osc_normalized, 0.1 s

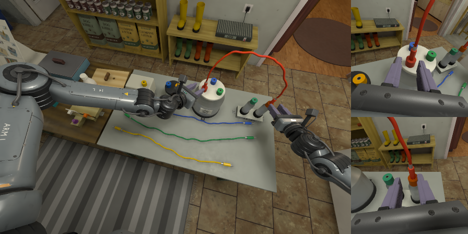R 629 -350 182, 90 22 -38, 24 -97 1, 34. L 610 14 226, 80 -46 -38, -50 -87 0, 34. Base. Camera 219 15 735, 41 11 -91, 25 -97 0

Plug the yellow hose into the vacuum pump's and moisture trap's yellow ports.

[-0.098, 0.031, -0.007, -0.072, 0.065, 0.064, 0.29, -0.085, 0.094, -0.021, 0.092, 0.038, -0.043, 0.29, 0.000, 0.000, 0.000]
